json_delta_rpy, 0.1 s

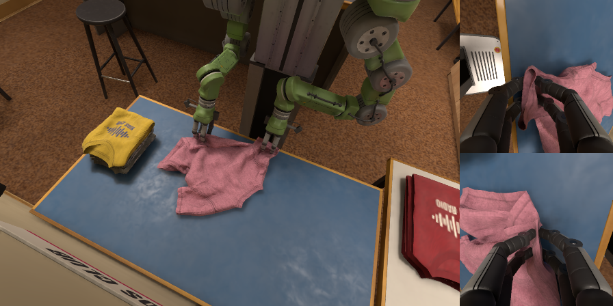R 287 -189 854, 32 0 -95, -95 0 -32, 0, tips 18 -6 148, 18 10 147, -18 6 148, -18 -10 147. L 224 75 855, 38 2 -92, 92 0 38, 0, tips 18 2 146, 18 -12 147, -18 -10 147, -18 5 148. Base. Camera 763 94 1615, -51 -17 -85, -40 91 6

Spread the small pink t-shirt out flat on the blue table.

{}
